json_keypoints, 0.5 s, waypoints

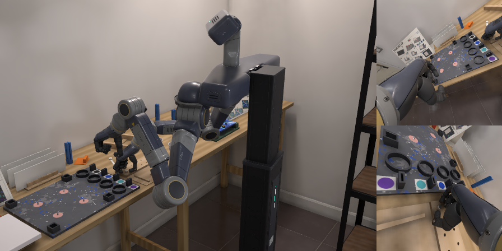R 511 59 11, 0 0 -100, 73 68 0, 13, tips 17 27 107, 18 67 108, 6 43 74, -10 40 66, -21 39 59. L 322 381 273, 0 0 -100, -100 0 0, 15, tips 17 -26 107, 17 -68 108, 6 -44 74, -10 -40 66, -21 -39 60. Base. Camera -589 1463 934, 45 -82 -36, -88 -48 0
{"right": {"points": [510.2, 58.3, 130.7, 498.4, 47.2, 10.7, 522.6, 69.9, 10.8], "thumb": [17.2, 26.7, 106.8], "index": [17.5, 66.5, 108.2], "middle": [6.4, 43.2, 73.9], "ring": [-10.1, 40.4, 66.0], "little": [-21.2, 38.8, 59.5]}, "left": {"points": [322.0, 381.3, 393.4, 304.5, 380.8, 273.4, 339.5, 380.9, 273.4], "thumb": [17.5, -25.9, 106.6], "index": [17.1, -68.3, 107.6], "middle": [6.3, -43.6, 73.8], "ring": [-9.5, -40.0, 65.8], "little": [-20.9, -38.8, 59.7]}, "base": [0.0, 0.0, 0.000]}

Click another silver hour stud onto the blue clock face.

{"right": {"points": [510.4, 58.5, 130.7, 501.4, 50.1, 10.7, 519.7, 66.9, 10.7], "thumb": [17.2, 31.7, 106.8], "index": [18.1, 59.2, 108.1], "middle": [6.4, 43.2, 74.0], "ring": [-10.2, 40.4, 65.8], "little": [-20.9, 38.9, 59.5]}, "left": {"points": [321.8, 380.9, 393.7, 304.2, 380.6, 273.6, 340.1, 380.7, 273.7], "thumb": [17.4, -25.6, 106.6], "middle": [6.3, -43.8, 73.3], "ring": [-9.6, -39.9, 65.7], "little": [-20.6, -38.8, 59.7]}, "base": [0.0, -0.4, 0.000]}
